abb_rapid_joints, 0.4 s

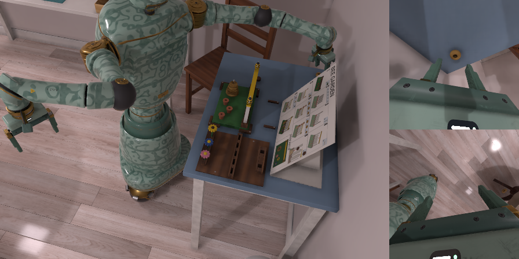R joints 114 10 70 113 27 126 9, 242 -565 227, 0 0 -100, 0 -100 0, 110. L joints 91 60 -82 40 99 -89 -99, 548 685 45, 9 29 -95, -95 30 0, 56. Torso joints 246. Base. Camera 1044 -649 1038, -47 45 -76, 67 74 3
T_ROB_R: MoveAbsJ [114.1,10.2,70.2,112.7,27.2,126.2,8.6], vmax, fine, tool0;
T_ROB_R: g_MoveTo 110.0;
T_ROB_L: MoveAbsJ [91.2,60.4,-81.7,40.4,99.5,-89.4,-98.9], vmax, fine, tool0;
T_ROB_L: g_MoveTo 56.5;
Set_torso [245.8];
Set_base [0.0,0.0,0.0];

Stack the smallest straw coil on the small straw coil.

T_ROB_L: MoveAbsJ [87.1,58.9,-81.3,38.0,98.6,-84.4,-101.0], vmax, fine, tool0;
Set_base [-0.1,0.2,0.0];
